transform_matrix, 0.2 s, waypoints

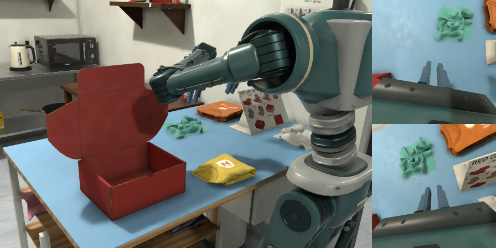R 567 -200 215, 42 1 -91, -7 -100 -4, 16. L 545 31 215, 40 -9 -91, -27 -96 -3, 16. Base. Camera -428 869 570, 72 -60 -33, -63 -78 3
right matrix: 0.905 -0.074 0.418 0.567 -0.086 -0.996 0.009 -0.200 0.416 -0.044 -0.908 0.215; gripper: 0.016
left matrix: 0.874 -0.275 0.401 0.545 -0.260 -0.961 -0.091 0.031 0.411 -0.025 -0.911 0.215; gripper: 0.016
base: 0.000 0.000 0.000

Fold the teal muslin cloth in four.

right matrix: 0.902 -0.053 0.428 0.569 -0.062 -0.998 0.006 -0.202 0.427 -0.032 -0.904 0.215
left matrix: 0.874 -0.254 0.415 0.552 -0.237 -0.967 -0.094 0.030 0.425 -0.016 -0.905 0.216
